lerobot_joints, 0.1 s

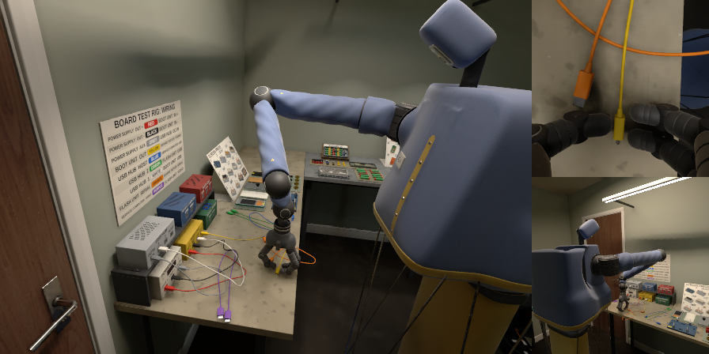R joints 95 23 -126 128 -59 -17 22, 499 -76 10, 0 0 -100, -98 22 0, 17, tips 0 -20 158, 15 19 160, -15 19 160. Torso joints 796. Base. Camera 531 771 739, 4 -92 -38, -100 -6 5
{"j1.pos": 95.3, "j2.pos": 22.8, "j3.pos": -126.4, "j4.pos": 127.9, "j5.pos": -59.2, "j6.pos": -16.5, "j7.pos": 21.7, "grip.pos": 11, "thumb_x.pos": 0.0, "thumb_y.pos": -20.1, "thumb_z.pos": 158.2, "index_x.pos": 15.2, "index_y.pos": 19.1, "index_z.pos": 159.8, "middle_x.pos": -15.2, "middle_y.pos": 18.9, "middle_z.pos": 159.7, "t1.pos": 796.1, "forward.pos": 0.0, "left.pos": 0.0, "turn_left.pos": 0.0}

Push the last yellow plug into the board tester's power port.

{"j1.pos": 94.8, "j2.pos": 22.8, "j3.pos": -126.6, "j4.pos": 127.6, "j5.pos": -59.0, "j6.pos": -17.0, "j7.pos": 21.3, "grip.pos": 11, "thumb_x.pos": 0.0, "thumb_y.pos": -20.5, "thumb_z.pos": 158.2, "index_x.pos": 15.2, "index_y.pos": 19.6, "index_z.pos": 160.0, "middle_x.pos": -15.2, "middle_y.pos": 18.4, "middle_z.pos": 159.8, "t1.pos": 796.2, "forward.pos": 0.0, "left.pos": 0.0, "turn_left.pos": 0.0}
